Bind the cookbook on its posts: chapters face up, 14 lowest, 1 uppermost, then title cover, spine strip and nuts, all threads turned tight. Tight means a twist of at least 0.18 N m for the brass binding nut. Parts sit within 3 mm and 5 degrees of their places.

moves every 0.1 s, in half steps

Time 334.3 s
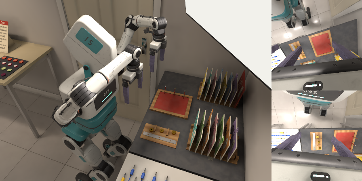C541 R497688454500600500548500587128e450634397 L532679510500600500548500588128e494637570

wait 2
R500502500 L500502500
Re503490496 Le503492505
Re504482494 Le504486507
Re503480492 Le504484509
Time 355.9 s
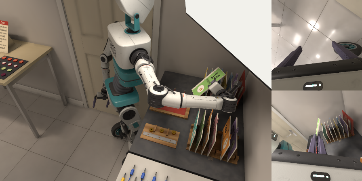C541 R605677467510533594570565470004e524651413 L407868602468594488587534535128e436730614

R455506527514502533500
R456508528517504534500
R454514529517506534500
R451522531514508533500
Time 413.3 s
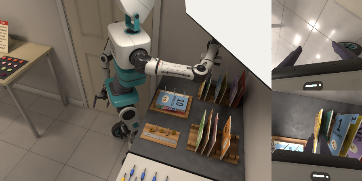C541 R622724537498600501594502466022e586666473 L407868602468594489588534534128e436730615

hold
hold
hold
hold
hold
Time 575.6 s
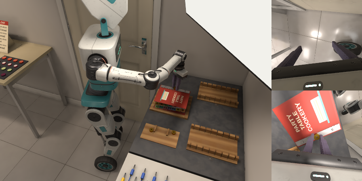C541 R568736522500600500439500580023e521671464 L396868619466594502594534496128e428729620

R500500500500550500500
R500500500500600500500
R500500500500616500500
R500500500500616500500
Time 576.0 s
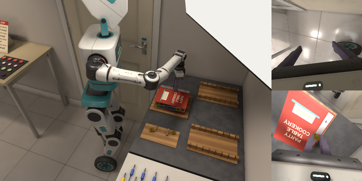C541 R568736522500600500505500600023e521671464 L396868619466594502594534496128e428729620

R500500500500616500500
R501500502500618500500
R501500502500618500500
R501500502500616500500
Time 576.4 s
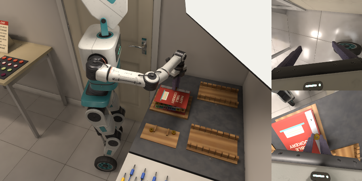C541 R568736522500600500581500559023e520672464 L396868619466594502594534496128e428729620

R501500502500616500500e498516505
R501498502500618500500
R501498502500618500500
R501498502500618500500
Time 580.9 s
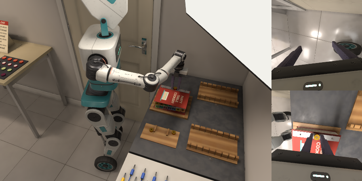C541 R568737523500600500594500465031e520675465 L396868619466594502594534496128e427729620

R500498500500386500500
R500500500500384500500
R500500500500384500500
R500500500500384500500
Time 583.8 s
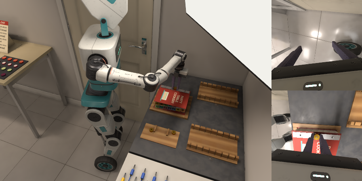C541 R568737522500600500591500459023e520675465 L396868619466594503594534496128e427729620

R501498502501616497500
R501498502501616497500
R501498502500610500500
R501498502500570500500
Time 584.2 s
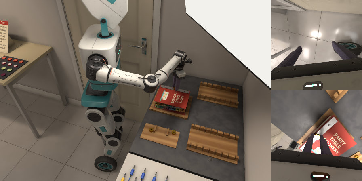C541 R568737522500600500529500404025e520678466 L396868619466594502594534496128e427729620

hold
hold
hold
R498500501500544500500
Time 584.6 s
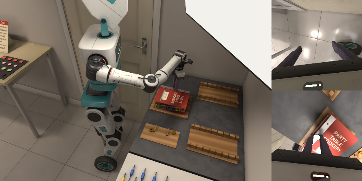C541 R569737522500600500519500402025e520678466 L396868619466594502594534496128e427729620

R498500501500580500500
R498500501500560500500
hold
hold
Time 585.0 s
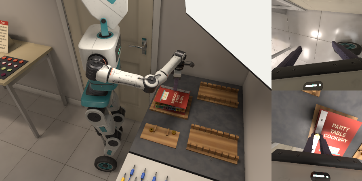C541 R568737522500600500479500402024e519679466 L396868619466594502594534496128e427729620

hold
R500500500500542500500e497510504
R500500500500578500500
R501500502502560499500
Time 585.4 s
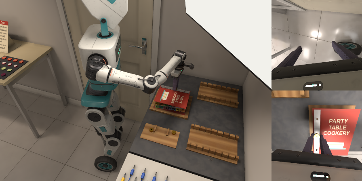C541 R568737522500600500449500414025e519680467 L396868619466594502594534496128e428729620

hold
R502500499500506500500
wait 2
R500500500500502500513
hold
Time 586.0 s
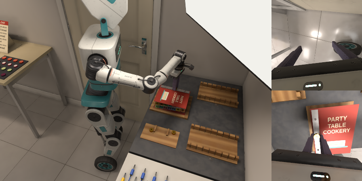C541 R568737522500600500445500417025e519681467 L396868619466594502594534496128e428729620

hold
hold
R500496500500500500500
R499474498500498500500
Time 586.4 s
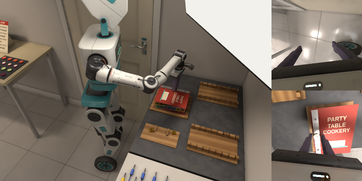C541 R568736522500600500444500417038e519681467 L396868619466594502594534496128e428729620

R497452495500492500500
R489462478500474500500
R478484464500454500500e497482448
R470496448500436500500
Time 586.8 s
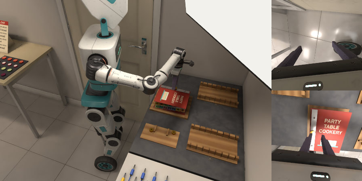C541 R565729517501600500467500405038e519676461 L396868619466594502594534496128e427729620

R465498437500422500500
R457502430501410502500
R455502426499404503500
R456500424498402501500
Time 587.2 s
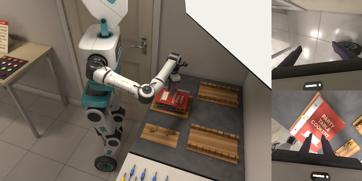C541 R556729501501600500535500406038e514676443 L396868619466594502594534496128e427729620

R456500424498402501500
R453500423499402503500
R456500424499402503500
R456500424499402503500
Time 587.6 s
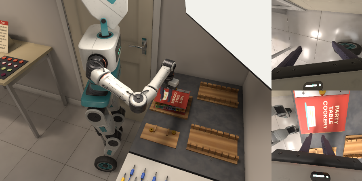C541 R546729484501600500589499455038e504675426 L396868619466594502594534496128e427729620

R456500424499402503500
R456500424501402502500
R456500424500402500500
R455500426498402501500
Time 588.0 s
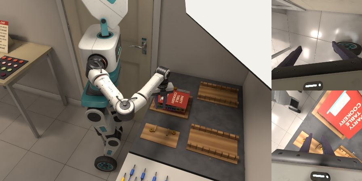C541 R536729467501600500596499528038e489673412 L396868619466594503594534496128e427729620

R455498426498402501500
R458498429499406503500
R460502433499412503500
R467510443498426501500
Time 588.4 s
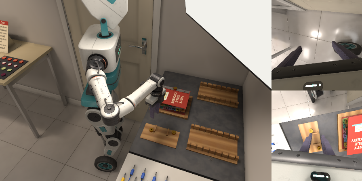C541 R527729452500600500557500582038e473669403 L396868619466594502594534496128e427729620

R473522455500440500500
R482556469500458500500
R490584480498476501500
R496584491498490501500
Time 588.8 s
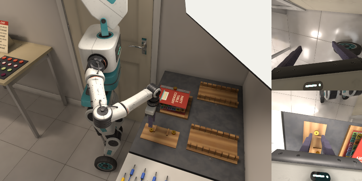C541 R523743446500600500533500594038e464670400 L396868619466594502594534496128e427729620

R499568498500496500500
R500538500
hold
hold
hold
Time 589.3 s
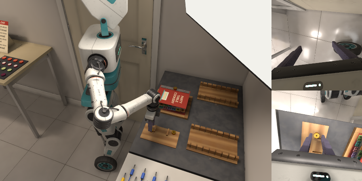C541 R523750446500600500532500595038e464673400 L396868619466594502594534496128e427729620

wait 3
R503498501
hold
R500500500
hold
R500502500
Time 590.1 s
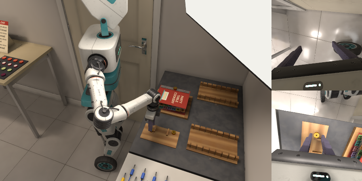C541 R523749446500600500532500595038e465673400 L396868619466594502594534496128e427729620

R500514500
R501526497
R501530497
R500528500500500500462
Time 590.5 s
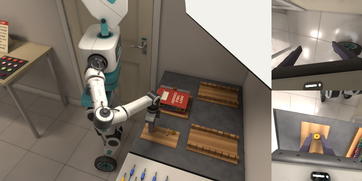C541 R524754446500600500532500595038e465674400 L396868619466594502594534496128e427729620

R501516502
R500506500
hold
hold
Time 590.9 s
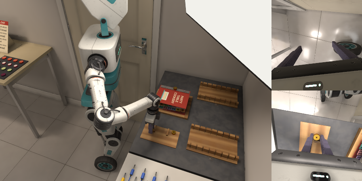C541 R524756446500600500532500595025e465675401 L396868619466594502594534496128e427729620

hold
R500494500
R500470500
R500440500
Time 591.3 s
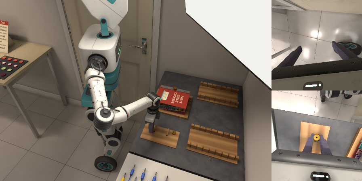C541 R524753446500600500532500595025e465674400 L396868619466594502594534496128e427729620

R500416500
R502402504
R506400517500494500500
R511408535500484500500
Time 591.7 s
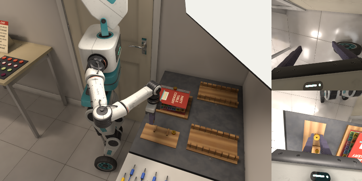C541 R524733447501600500531500595025e465669400 L396868619466594502594534496128e427729620

R520434559499474503500
R529460582499464503500
R533478595500458500500e591504544
R534486597502458499500
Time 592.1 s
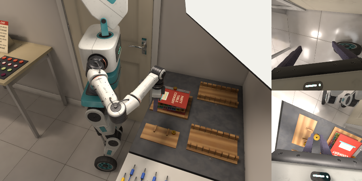C541 R530723464500600500505500600025e483670407 L396868619466594502594534496128e427729620

R532490598502458499500
R533492599500458500500e580494563
R535490599500458500500e575480566
R535490599502458499500e569480573
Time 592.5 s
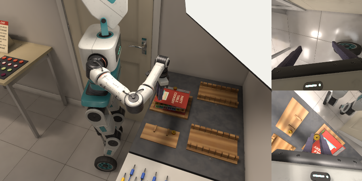C541 R536721483499600499477500597025e501668422 L396868619466594503594534496128e428729619

R532490598502456499500e562484576
R532490598501456497500e555472580
R535490599501458497500e550470583
R535490599502458499500
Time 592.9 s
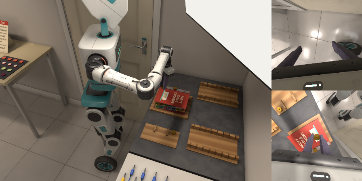C541 R545718507500600499443500582025e514663440 L396868619466594502594534496128e428729620

R532490598502458499500
R533494593501460497500
R525512568501470497500
R515528539502482499500
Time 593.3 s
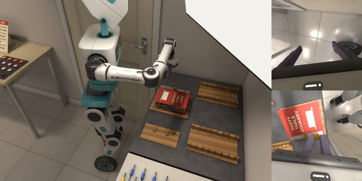C541 R551718526500600499422500563025e521661459 L396868619466594502594534496128e428729620

R506524517
hold
R500500500
hold
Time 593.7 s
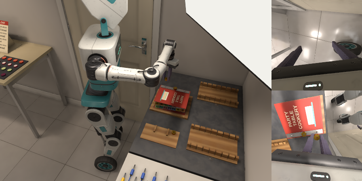C541 R552721529500600500420500560025e521663461 L396868619466594502594534496128e428729620

R501504497
R499520498
R499540498
R500550500
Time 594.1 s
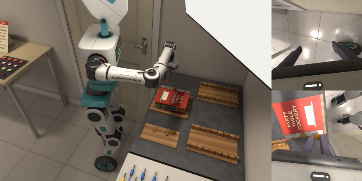C541 R552726528500600500420500560025e521665460 L396868619466594502594534496128e428729620

R502550499
R502536499
R499524498
R500518500
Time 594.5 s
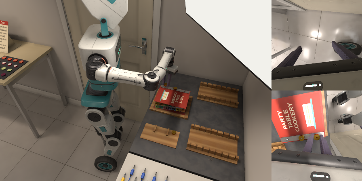C541 R552733528500600500420500560025e520669460 L396868619466594502594534496128e428729620

R500518500
R500512500
hold
hold
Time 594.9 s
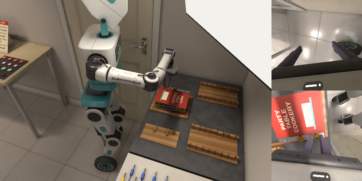C541 R552736528500600500420500560025e520670460 L396868619466594502594534496128e428729620

R500502500500548500500
R500502500500598500500
R498502501500616500500
R499502503500618500500
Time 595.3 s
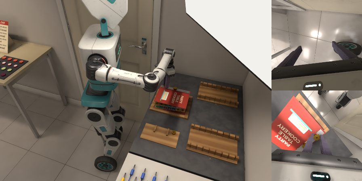C541 R552736528500600500477500597025e520671460 L396868619466594502594534496128e428729620

R499502503500618500500
R500502504500618500500
R500502504500620500500
R501502506500620500500e497516504
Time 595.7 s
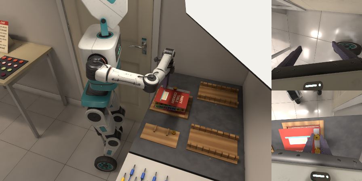C541 R552736528500600500562500579025e520673461 L396868619466594502594534496128e428729620

R501502506500618500500
R504502507502618499500
R504502507502618499500
R504502507502618499500
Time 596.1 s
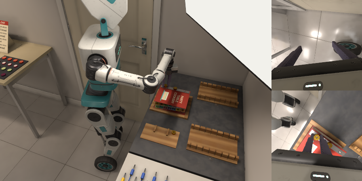C541 R552736528500600499600500502025e520676462 L396868619466594503594534496128e427729620

R505502506502618499500e496520506
R505502506501618497500
R507500505501618497500
R507500505501618497500
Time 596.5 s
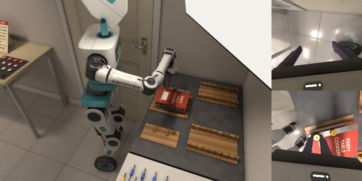C541 R552736528499600499565500424025e519679463 L396868619466594503594534496128e428729619

R509500505501620497500
R508500503501620497500
R508500503501620497500e499504498
R507500501500618496500
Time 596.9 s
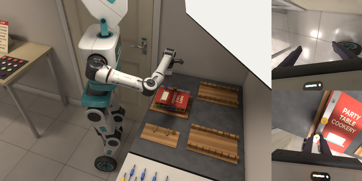C541 R552736528499600500481500402025e518681463 L396868619466594502594534496128e428729620

R507500501498618496500
R506500499499620498500e501494497
R506500499501620497500
R505500497499618498500
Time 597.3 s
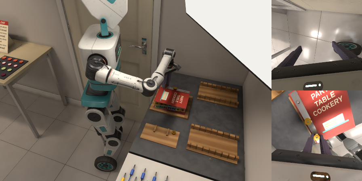C541 R552736528499600500412500453025e518682462 L396868619466594502594534496128e427729620

R504500498499618498500
R504500498499612498510
R504500498499572498506
R504500498499530498500
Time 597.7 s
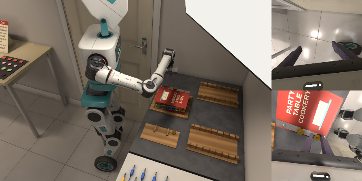C541 R552736528500600500401500516035e517685463 L396868619466594502594534496128e427729620

hold
hold
hold
hold
hold
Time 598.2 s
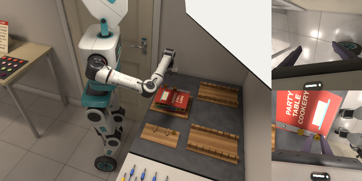C541 R552736528500600500402500518031e517685463 L396868619466594502594534496128e427729620

R499500503500450500500
R500500504500400500500
R502500504500384500500
R503500501500382500500
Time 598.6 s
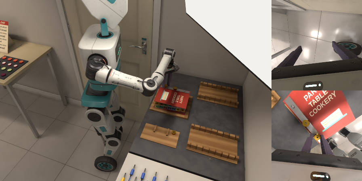C541 R552737529500600500414500450031e518682463 L396868619466594502594534496128e427729620

R500500500500382500500
R501500497500384500500
R500500500500382500500
R500500500500382500500
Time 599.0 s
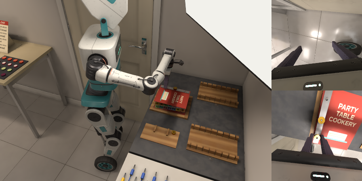C541 R552737529500600500485500401031e519678462 L396868619466594502594534496128e427729620

R500500500500382500500
R500498500500382500500
R500500500500382500500
R501500502501382502500
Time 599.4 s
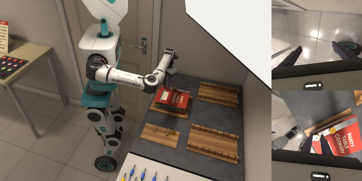C541 R552736529500600500559500419031e520675461 L396868619466594502594534496128e427729620

R500500500500382500500
R500500500500382500500
R500500500500382500500
R500500500500384500500
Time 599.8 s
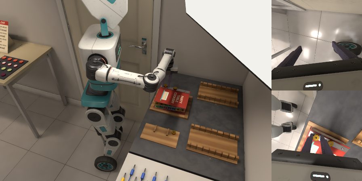C541 R552736529500600500600500496031e520672461 L396868619466594502594534496128e427729620

R500500500500384500500
R500500500500382500500
R500500500500382500500
R500500500500382500500
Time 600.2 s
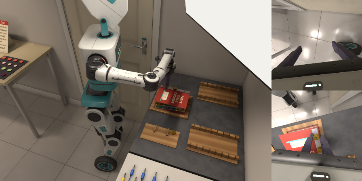C541 R552736529500600500557499582031e520670460 L396868619466594502594534496128e427729620

R500500500498382501500
R500500500498382501500
R500500500500382500500
R502500499500382500500
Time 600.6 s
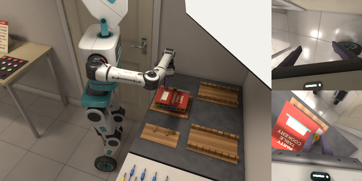C541 R552737529500600500472500596031e520668461 L396868619466594502594534496128e427729620

R500500500500382500500
R500500500500390500469
R500500500500430500500
R500500500500474500500
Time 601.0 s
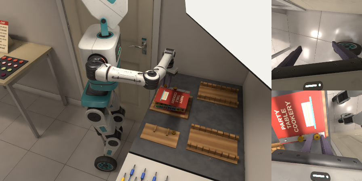C541 R552737529500600500420500560031e521667460 L396868619466594502594534496128e427729620

R500500500500494500500
hold
hold
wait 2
R502500499500550500500
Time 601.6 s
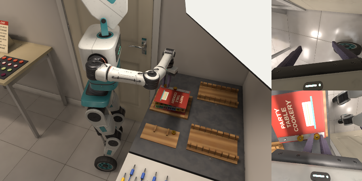C541 R552737529500600500422500562024e521667460 L396868619466594502594534496128e427729620

R502500499500600500500
R502500499500616500500e499514503
R500500500500618500500
R500500500500618500500
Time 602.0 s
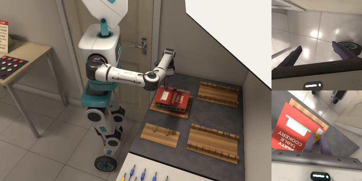C541 R552737528500600500487500599024e520669460 L396868619466594503594534496128e428729619

R499500503500618500500
R499498503500618500500
R500498504500618500500
R500498504500618500500
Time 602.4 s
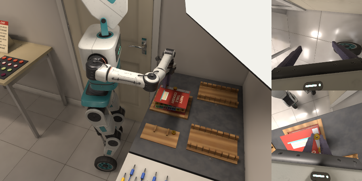C541 R552737528500600499577501564024e520671461 L396868619466594503594534496128e428729619

R501498506502618499500
R502498504502618499500
R503498505502618499500
R504498504501618497500
